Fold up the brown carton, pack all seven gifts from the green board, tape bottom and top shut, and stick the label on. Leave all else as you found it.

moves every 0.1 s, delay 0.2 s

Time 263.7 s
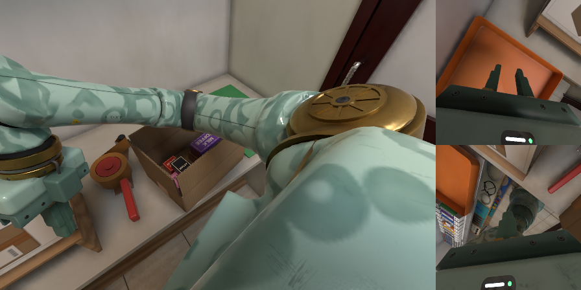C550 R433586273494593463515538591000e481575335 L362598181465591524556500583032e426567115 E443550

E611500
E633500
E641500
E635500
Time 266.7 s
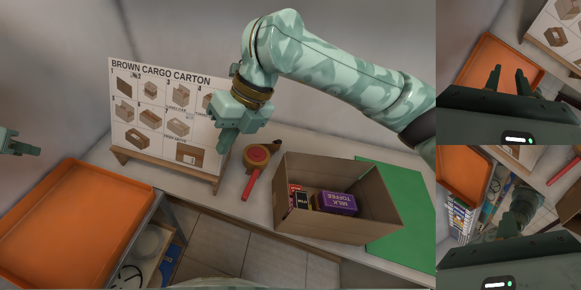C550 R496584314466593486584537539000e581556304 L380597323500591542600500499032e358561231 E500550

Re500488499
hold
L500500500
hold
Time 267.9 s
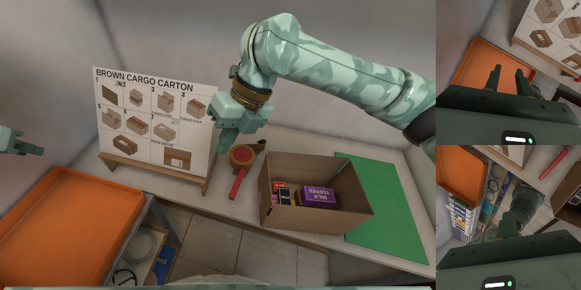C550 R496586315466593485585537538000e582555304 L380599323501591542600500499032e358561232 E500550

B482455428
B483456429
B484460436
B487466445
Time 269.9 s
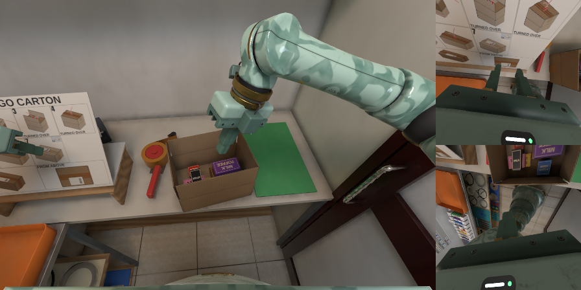C550 R496586315466593485584538538000e582555305 L379598323500591542600500499032e359565233 E500550

Le515530510
hold
hold
hold
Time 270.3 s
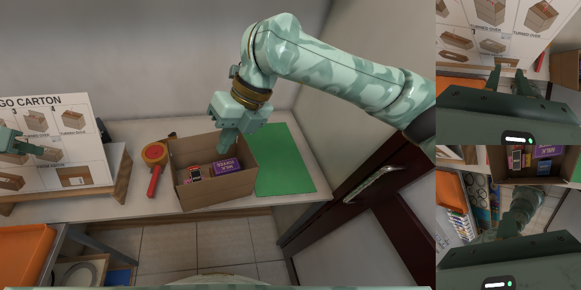C550 R496586315466593485584538538000e582555305 L380598323501591542600500499032e365581237 E500550

R509509511500501500500 L525508493493497491540e496491505
R517519523500503500500 L551515488486493481540e493484511
R522525530500504500500 L564517488482492479540e493484518
R522525530500503500500 L565515491483493480540e499491524
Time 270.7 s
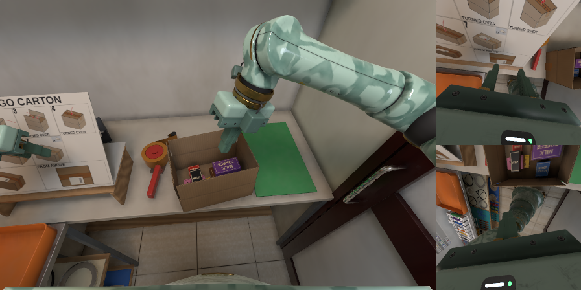C550 R499589319465593485585538537000e584557304 L389601321510594534599488504070e364578239 E500550

R521524529500503500500 L563514499484493482500e507503532
R520523528500503500500 L561512509486494485500e517514541
R520524528500504500500 L557510522490496489500e526522547
R521524529500504499500 L554509531494498493500e533523549
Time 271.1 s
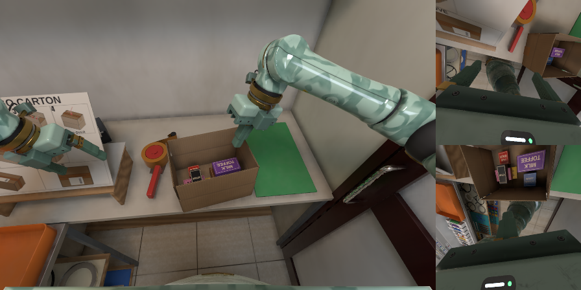C550 R508600332464592486587538533000e587564300 L415608320530594514593467520110e367578252 E500550

R521523529501503499500 L551509534497499497500e537521547
R520523529501503500500 L551508535
R520523528501503500500 L552508534
R520523528500504500500 L553508533501500499500
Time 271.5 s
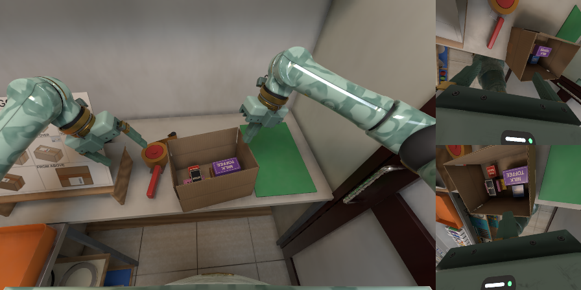C550 R516610344464593488588538528000e586568299 L436612334535593508590464524110e382586271 E500550

R521523529501504500500 L553508532e548510532
R519521527501503500500 L550507529e547507528
R512513517 L533504518e531504517
hold
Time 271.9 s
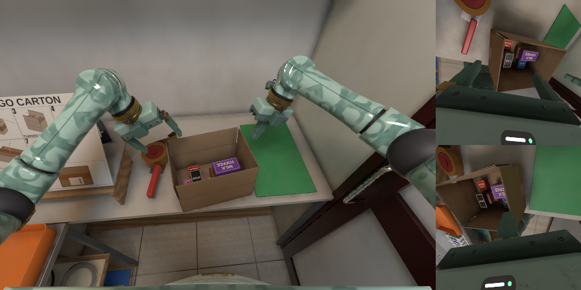C550 R524619355464593490589538524000e583571299 L455615345536593508590463523110e396589283 E500550

hold
L499499499
hold
hold
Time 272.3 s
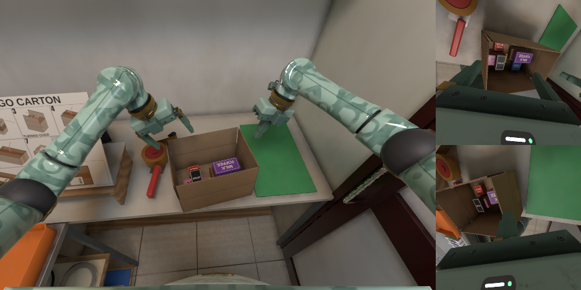C550 R526621358464593490590538524000e582571300 L461616349536593509590463523110e404590287 E500550

R500500500 L501500500
R500500500 L501499500
hold
hold
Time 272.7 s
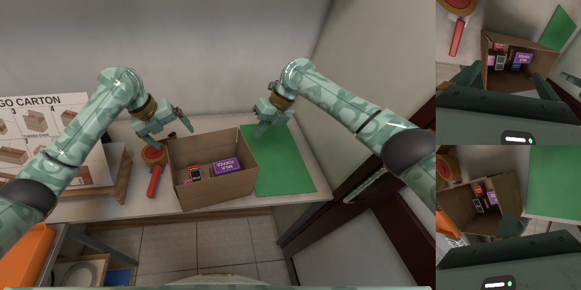C550 R526621358464593491590537524000e581571300 L461616349536593509590463523110e404590287 E500550

hold
L500500500
Re495510497
Re490516496
R500500499e488518495
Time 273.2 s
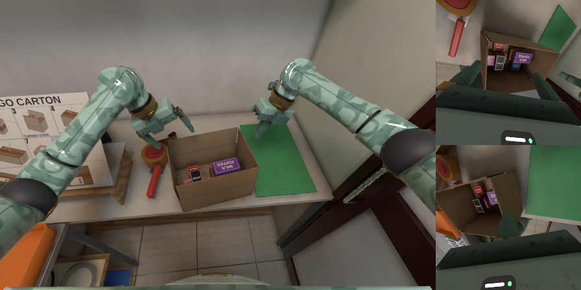C550 R526621358464593491590538524000e580573299 L461616349536593509590463523110e404590287 E500550

Re488516496
Re490512497
hold
hold
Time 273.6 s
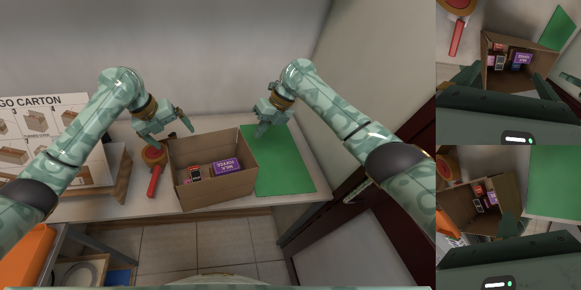C550 R526621358464593491590538524000e576579297 L461616349536593509590463523110e404590287 E500550

hold
R498514498 L500515499
R495527496500501500500 L501530498
R493533495 L503536498
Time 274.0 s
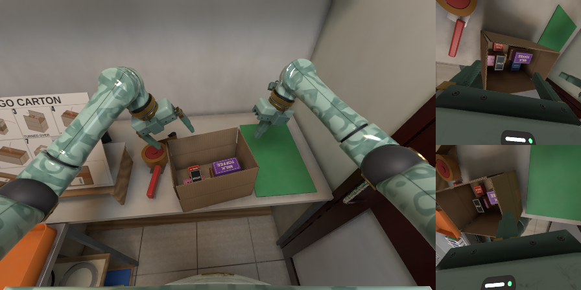C550 R526623358464593491590538524000e575580297 L461618349536593509590463523110e405591287 E500550

R491528496 L505531500
R484519494500500500500 L512521502
R478511493 L520511504
R475508493500500502500 L525507506
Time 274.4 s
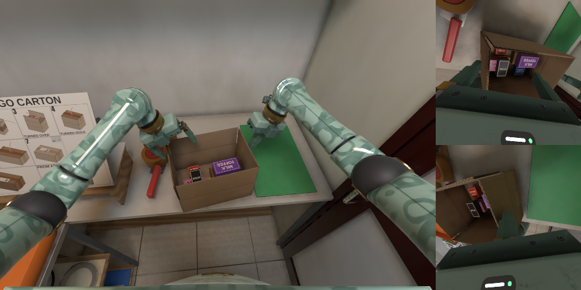C550 R522635356464593490590538523000e571586295 L464631349536593509590463523110e409596283 E500550

R476510493499500503500 L527508506500500501500e525503507
R478514494499500504500 L527512506499500503500
R482516495499500504500 L525516506498500506500
R486516496499500503500 L522519505498499508500
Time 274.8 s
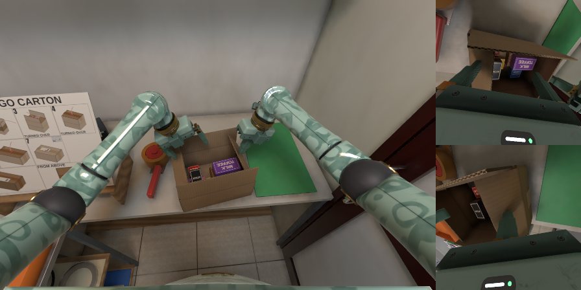C550 R512639354461591490589541523000e567588294 L474635352533594509591466523110e418597287 E500550

R490515497499500503500 L520520504497499510500
R493514498 L516522503496500512500
R496514499499500502500 L513523503496500513500
R497514499499500502500 L511523502497500514500
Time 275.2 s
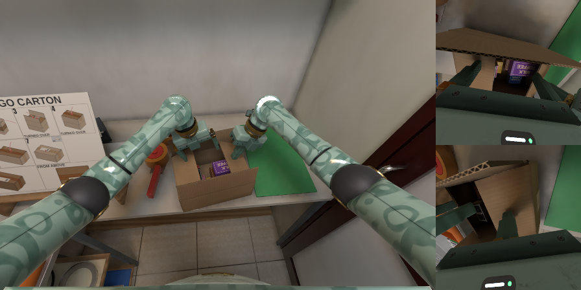C550 R508644352457590489587544522000e563590294 L481643354518598504595482525110e431594292 E500550

R498510499500501502500 L509521502497500513500
R499488500 L506513501498500508500
R500465500 L503505500499500503500
R499455495504500499500
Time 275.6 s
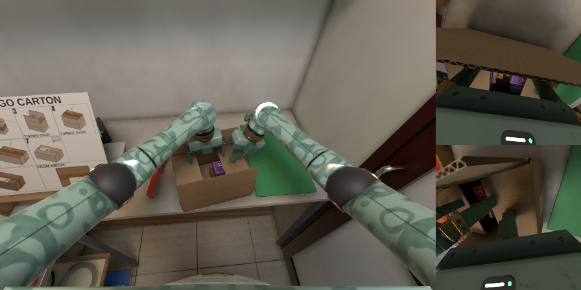C550 R507646352455588489586547522000e562591293 L484651354500600500597500525110e443588295 E500550

R498458488509501497500
R497466479516501496500
R496472472522502494500
R495475466525502493500
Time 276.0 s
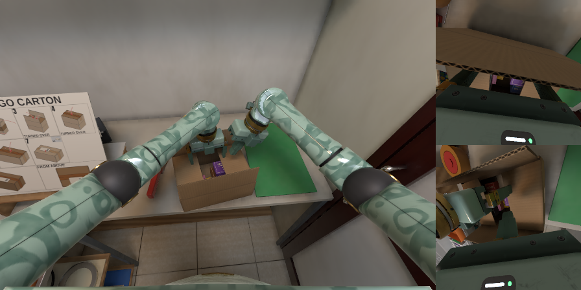C550 R506629347458591501588540526000e572591290 L484651354499600500597501525110e444588295 E500550

R494475464526502494500e518513479
R492479466525502494500e508515481
R490485467525502493500
R483498470526502493500
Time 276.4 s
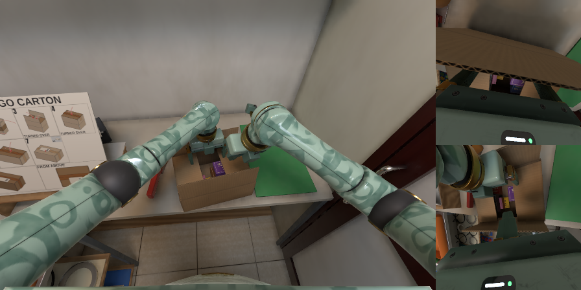C550 R504620335466589531591522534000e580595283 L484651355499600500597501525110e444588295 E500550

R479510474524502494500
R484510483516502496500
hold
hold
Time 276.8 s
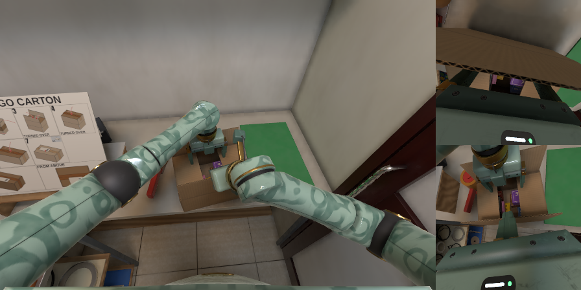C550 R496621323477575562594500535000e576605274 L485651355499600500597501525110e444588296 E500550

hold
R503508502499499500500 L501501500
R504515504 L502500500
R505516508 L503500501
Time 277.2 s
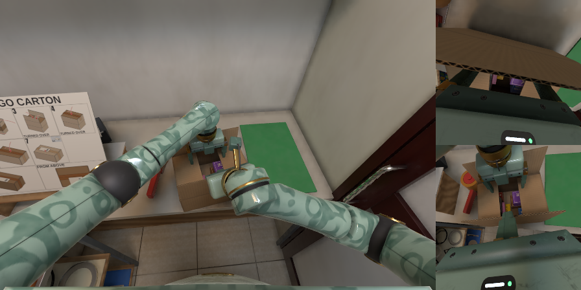C550 R497622323477575562594500535000e576605274 L485651355499600500597501525110e444588296 E500550

R502513510500499501500 L503500501
R500511513
R499514516 L501501500
R498516518
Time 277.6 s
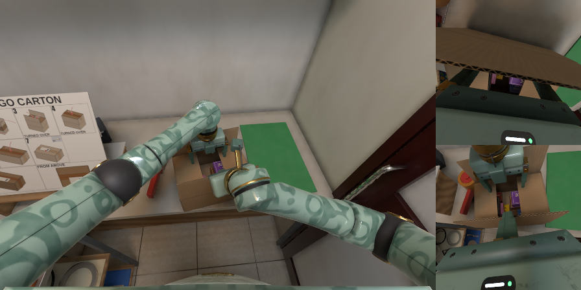C550 R497626327475574563593501536000e579603275 L485650355499600500597500525110e445587296 E500550

R497518518
R497520517
R497520515 L500498500500500499491
R497518513500500500500 L500487500
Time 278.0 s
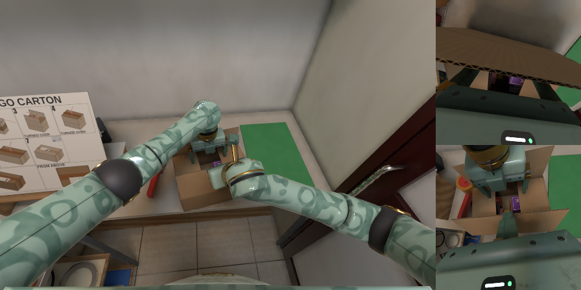C550 R496630333475573563593501536000e578602277 L485650355499600500597501525110e445587296 E500550

R497517511502500501500 L500475500500500500476
R497516509505500502500 L498461501500500500500
R498516507507500503500 L494453502500500500468
R498516506509500503500 L488450504
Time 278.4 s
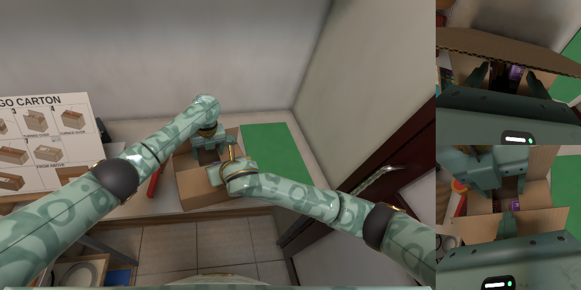C550 R494636339474570566593500536000e576602278 L485641355500600500597500525082e442587297 E500550

R498516505510501504500 L484454507500500500467
R499516502510501505500 L478466516
R500516499510500504500 L475480524499500500479
R501515495508500503500 L475498528
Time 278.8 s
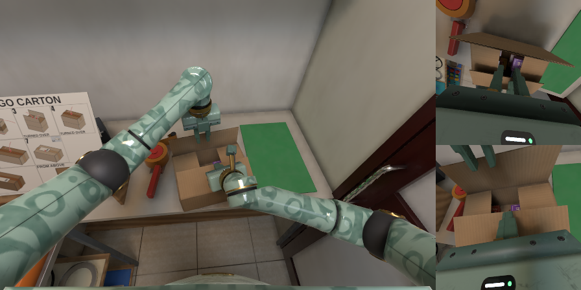C550 R493642342471558576594501535000e577604274 L479623358500600501597500525020e438582300 E500550

R502513492 L478511526
R503509489497500499500 L486520516
R503507489490500496500 L495524507
R502508493482500493500 L500523502
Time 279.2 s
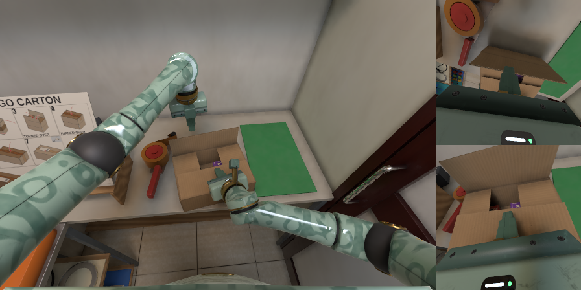C550 R494646339470553579593500536000e578606270 L470625368500600499597500526000e438575304 E500550

R501508498478500492500 L500517500
R500507499483500494500 L500509500
L499504501
hold
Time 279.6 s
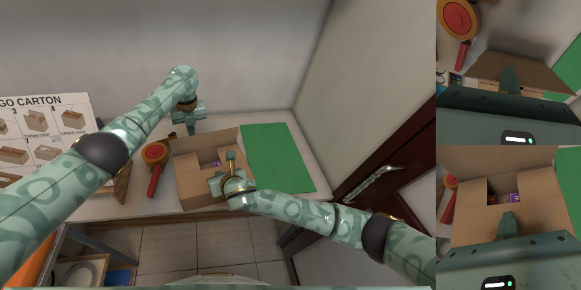C550 R494647338475572565593501535000e575604275 L470633368500600500597500525000e440576303 E500550

hold
hold
hold
hold
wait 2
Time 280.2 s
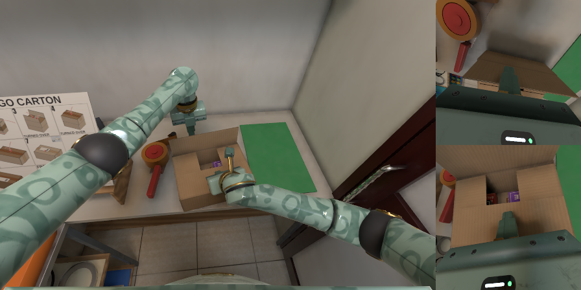C550 R494647338475572564593501535000e575604276 L470633369500600500597500525000e440576303 E500550

L502499489
L505499478
L506502473
L507506474500500500500
L507513475
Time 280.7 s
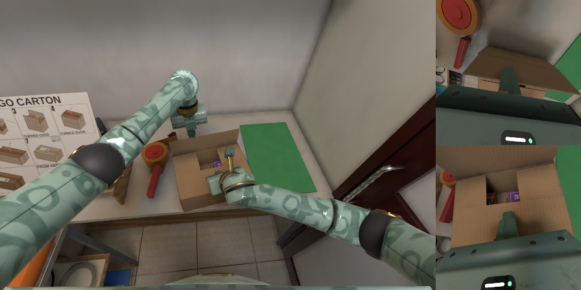C550 R494647338475572564593501535000e575604275 L471633362500600501597500525000e435584299 E500550

L507518476
L506521479
L505524483
L503527487
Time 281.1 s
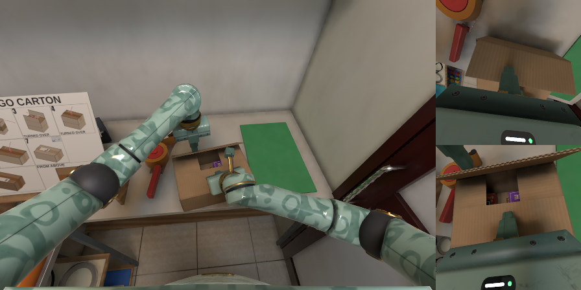C550 R494647338475572564593501535000e575604276 L474639353500600501597500525000e432591294 E500550

R500505498500500500500 L502528491
R499501501506500502500 L501522495
R498497505514500505500 L500514497
R493496512518500507500 L500507498
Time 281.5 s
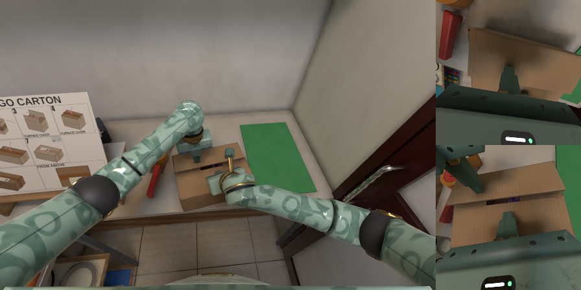C550 R494647338475571566594501535000e575604275 L475647349500600501597500525000e432595291 E500550

R488498517518500507500 L500504499
R485500519512499505500
R487503517
R492506512501500501500
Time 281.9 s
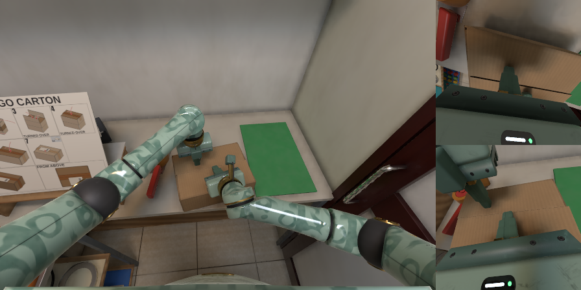C550 R490646344469550581593500536000e573606273 L475649349500600501597500525000e432595290 E500550

R496509505 L500502499
R499508502
hold
R500507500
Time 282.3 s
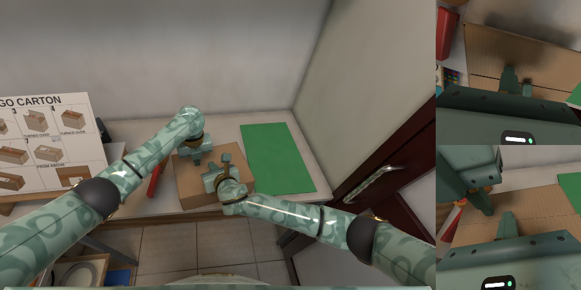C550 R488647348468548582593500536000e570606274 L475650349500600500597500525000e432595291 E500550

hold
hold
hold
L491483499500499500500
L482468497501497499514
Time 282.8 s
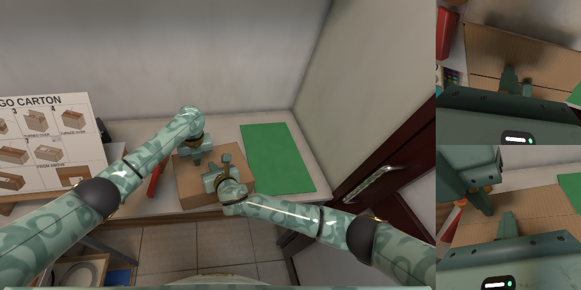C550 R488647348468547582593500536000e570606274 L475650349500600500597500525000e432595290 E500550

L479469491502489499500
L481483483504481498526
L484496476506472497500
L486504471506466496521e477522467
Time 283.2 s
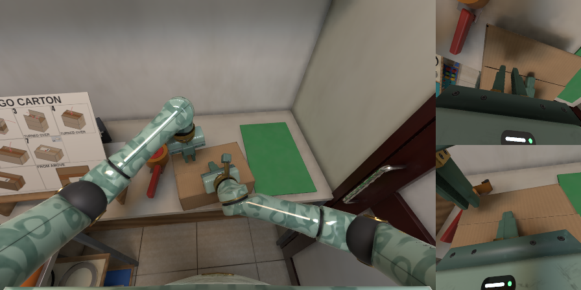C550 R488647348468547582593500536000e570606274 L468639345501600504592497539035e423598287 E500550

L486508469507463495500e480523462
L486508469507463495504e481521460
L487509469507464494500e483519459
L487508470507465492500e486517457
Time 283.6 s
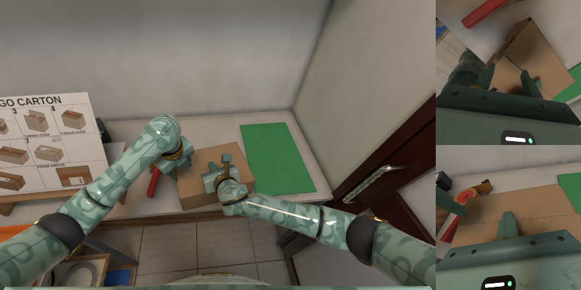C550 R488647348468547582593500536000e570606274 L463641334503599515566487574060e415605276 E500550

L487508470507464491500e487515453
L486508471507465490500e489512452
L486508476507466489500
L484509484507465488500
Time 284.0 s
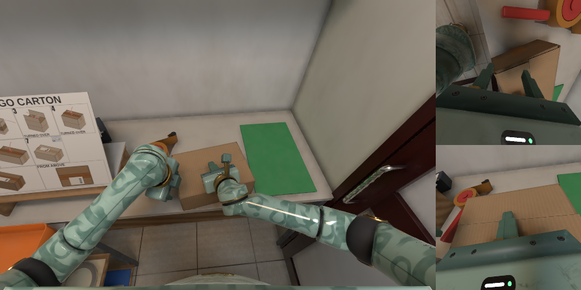C550 R488647348468547582593500536000e570606274 L458644321504596528519472594060e409612258 E500550

L483508496506466487500
L482508507506467486500
L480509518507467485500
L479509526507468484500
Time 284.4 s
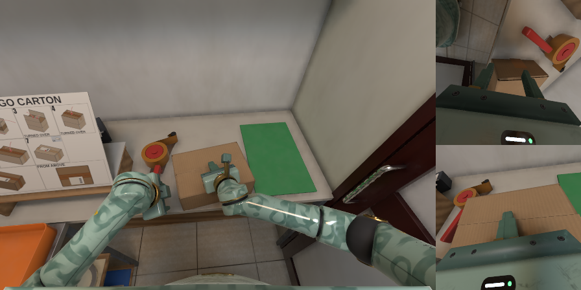C550 R488647348468547582593500536000e570606274 L450648316504591541461464585060e405615238 E500550

L479508530507468483500
L479508531508469482500
L478508531508470481500
L478508531508470480500
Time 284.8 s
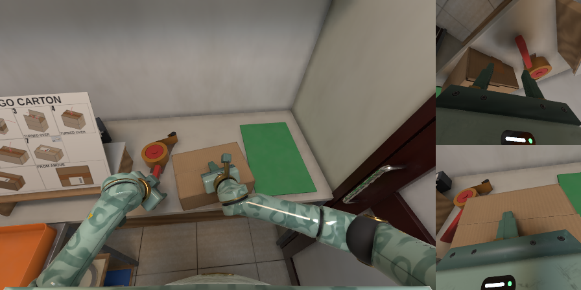C550 R488647348468547582593500536000e570606274 L442651327505585552419472552060e408616235 E500550

L478508531507470479500
L480507529507472480500
L488504519505483487500
hold
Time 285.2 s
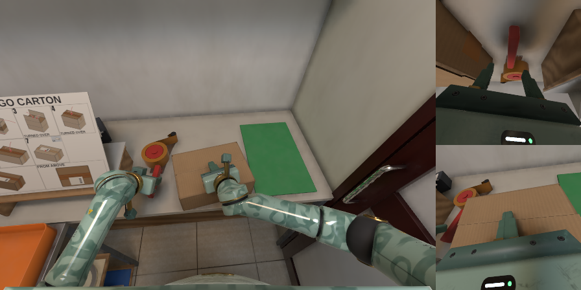C550 R488647348468547582593500536000e570606274 L433655340504578562401496511060e415618235 E500550

L499500502
L500500501500500500500
L500502502
L502511507
L503521512
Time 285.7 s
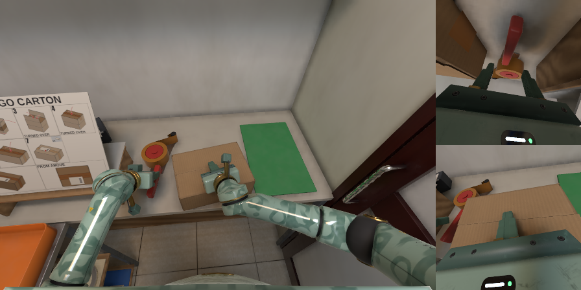C550 R488647348468547582593500536000e570606274 L432655342504577564400500506060e416618236 E500550

L504525514500501501500
L505525514
L504523514
L502520514
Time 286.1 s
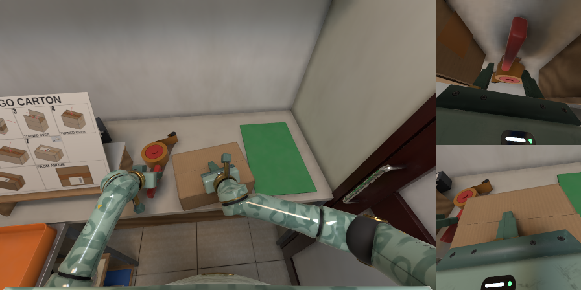C550 R488647348468547582593500536000e570606274 L433662345504577564400500506060e417618239 E500550

L502518514
L501516512
L500509508
hold
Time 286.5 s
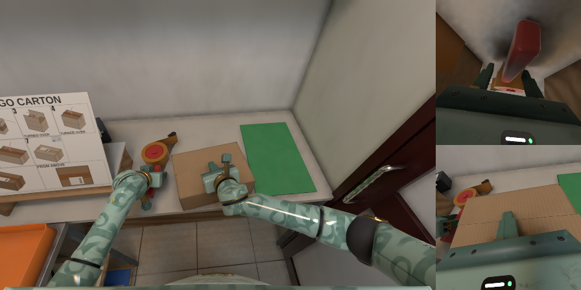C550 R488647348468547582593500536000e570606274 L434672352504577564400499507060e420618247 E500550

hold
L500500500500500500460
L500501500500500500460
L500501501500500500460
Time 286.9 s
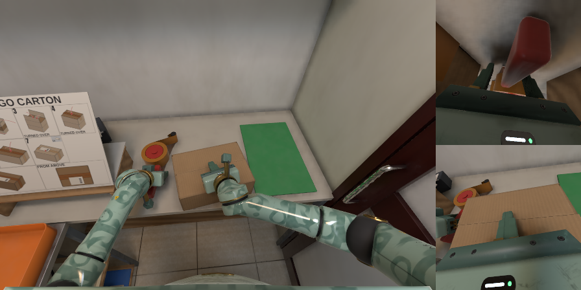C550 R488647348468547582593500536000e570606274 L434673353504576564400500507058e420618248 E500550

L500501501500500500478
hold
hold
L500486501
L500471501500502500500
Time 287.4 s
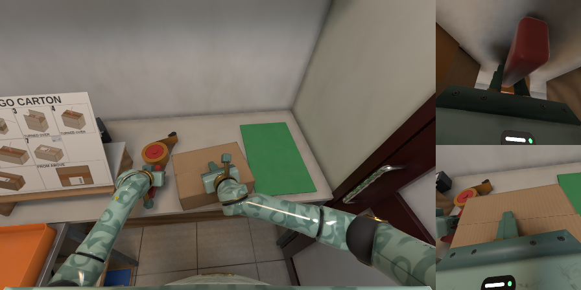C550 R488647348468547582593500536000e570606274 L434673353504576564400499506022e420618248 E500550

L499460502502505504500
L499458501503510509500
L499456503504517515500
L499456504506522520500
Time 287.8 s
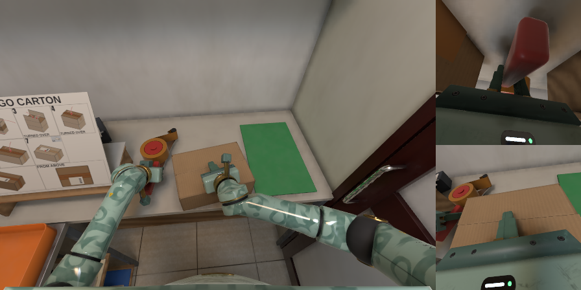C550 R488647348468547582593500536000e570606274 L434662353504577564401496511022e417617247 E500550

L500456504507526523500
L500457503506527524500
L500456503506527524500
L500456502507526524500
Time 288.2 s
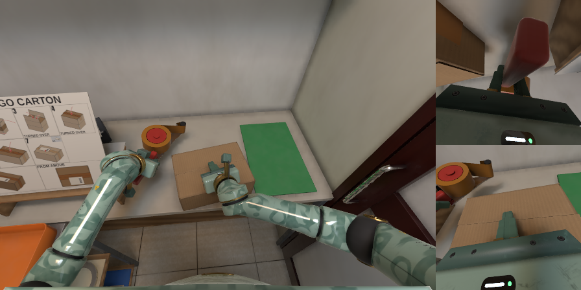C550 R488647348468547582593500536000e570606274 L434645353504574567415467542022e405613250 E500550

L500456502507526525500
L500456503507526525500
L501456502507525525500
L503457500507525526500
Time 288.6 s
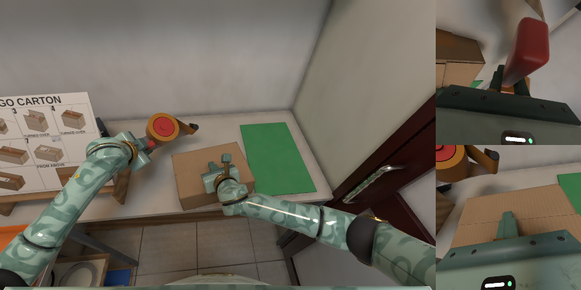C550 R488647348468547582593500536000e570606274 L434630353505572570447442563022e396607254 E500550

L506459498507525526500
L509460495507524526500
L514462492507524526500
L517465489507524526500
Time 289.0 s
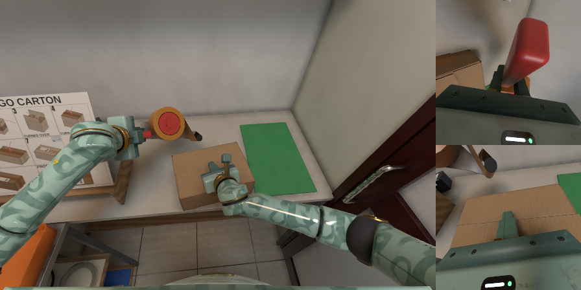C550 R488647348468547582593500536000e570606274 L436611352505567574505426567022e385596263 E500550

L520466487507523526500
L522467486507523526500
L526469488506522525500
L529472491506520523500
